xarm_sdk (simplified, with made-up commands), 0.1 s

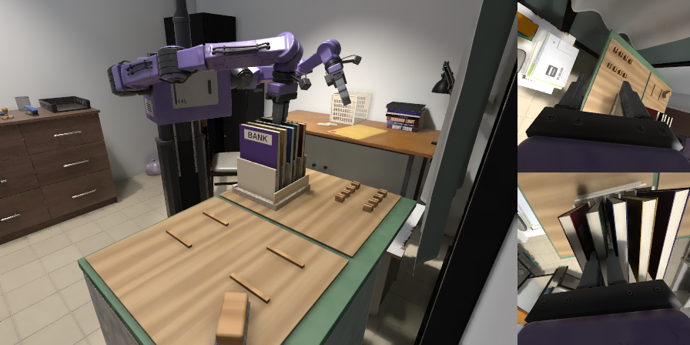R 545 97 236, -8 -2 -100, 24 -97 0, 16. L 531 428 282, 61 -11 -79, 42 -79 44, 60. Base. Camera 1206 -449 433, -75 53 -40, 58 82 0
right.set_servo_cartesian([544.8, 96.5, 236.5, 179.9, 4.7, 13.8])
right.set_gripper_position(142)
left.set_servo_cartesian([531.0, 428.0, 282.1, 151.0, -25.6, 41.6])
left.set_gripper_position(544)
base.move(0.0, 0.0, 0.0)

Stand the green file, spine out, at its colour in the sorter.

right.set_servo_cartesian([547.0, 96.6, 240.3, 179.8, 4.8, 13.9])
right.set_gripper_position(0)
left.set_servo_cartesian([531.1, 427.7, 282.7, 151.0, -25.7, 41.6])
base.move(-0.1, 0.0, 0.0)
